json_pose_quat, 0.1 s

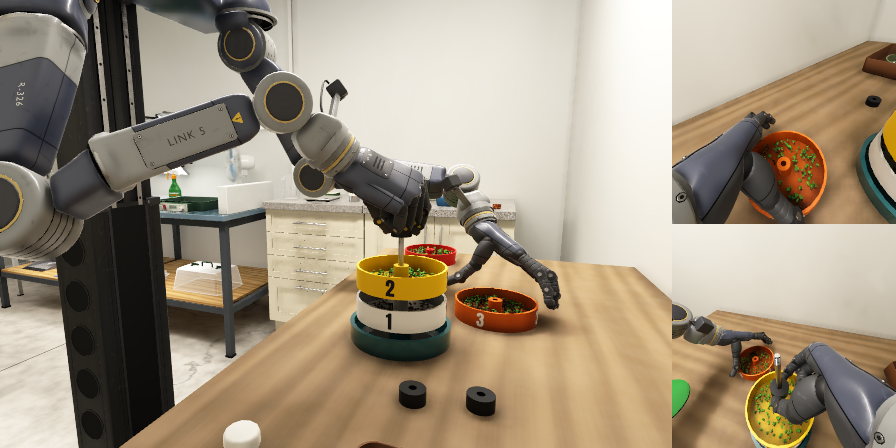R 473 -2 170, 0 59 -81, 100 0 0, 14, tips 15 26 124, 15 65 125, 7 45 63, -10 43 56, -22 42 50. L 597 137 33, -15 -45 -88, -95 31 0, 96, tips 15 37 106, 21 -130 107, 4 -130 108, -12 -131 104, -31 -125 83. Base. Camera 605 -563 268, -38 91 -16, 92 38 -1
{"right": {"position": [0.473, -0.002, 0.170], "rotation": [0.218, -0.672, -0.673, -0.218], "gripper": 0.014, "thumb": [0.015, 0.026, 0.124], "index": [0.015, 0.065, 0.125], "middle": [0.007, 0.045, 0.063], "ring": [-0.010, 0.043, 0.056], "little": [-0.022, 0.042, 0.050]}, "left": {"position": [0.597, 0.137, 0.033], "rotation": [0.197, 0.570, -0.784, 0.143], "gripper": 0.096, "thumb": [0.015, 0.037, 0.106], "index": [0.021, -0.130, 0.107], "middle": [0.004, -0.130, 0.108], "ring": [-0.012, -0.131, 0.104], "little": [-0.031, -0.125, 0.083]}, "base": [0.000, 0.000, 0.000]}

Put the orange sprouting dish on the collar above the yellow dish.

{"right": {"position": [0.473, -0.002, 0.142], "rotation": [0.217, -0.673, -0.673, -0.218], "gripper": 0.000, "thumb": [0.016, 0.040, 0.121], "index": [0.017, 0.051, 0.121], "ring": [-0.010, 0.044, 0.055], "little": [-0.021, 0.042, 0.050]}, "left": {"position": [0.597, 0.137, 0.025], "rotation": [0.196, 0.571, -0.785, 0.143], "ring": [-0.013, -0.131, 0.104]}}
